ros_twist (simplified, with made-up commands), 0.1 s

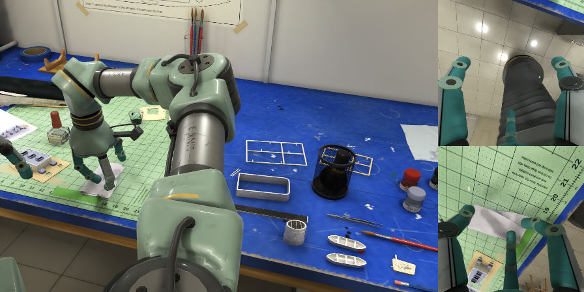R 611 -301 34, 8 -8 -99, -59 80 -11, 60, tips 0 -75 147, 25 14 146, -9 5 147. L 447 -75 208, 0 0 -100, 0 -100 0, 142, tips 0 82 147, 71 -41 147, -71 -41 147. Camera -118 -158 584, 72 -43 -55, -50 -87 4

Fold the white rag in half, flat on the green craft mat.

right_twist: {linear: {x: 0.038, y: -0.029, z: -0.001}, angular: {x: -0.14, y: 0.12, z: 0.77}}
right_gripper: {position: 0.059}
right_thumb: {thumb_x: 0.000, thumb_y: 0.000, thumb_z: 0.000}
right_index: {index_x: 0.000, index_y: 0.000, index_z: 0.000}
right_middle: {middle_x: 0.000, middle_y: 0.000, middle_z: 0.000}
left_twist: {linear: {x: 0.000, y: 0.000, z: 0.000}, angular: {x: 0.00, y: 0.00, z: 0.00}}
left_gripper: {position: 0.142}
left_thumb: {thumb_x: 0.000, thumb_y: 0.000, thumb_z: 0.000}
left_index: {index_x: 0.000, index_y: 0.000, index_z: 0.000}
left_middle: {middle_x: 0.000, middle_y: 0.000, middle_z: 0.000}
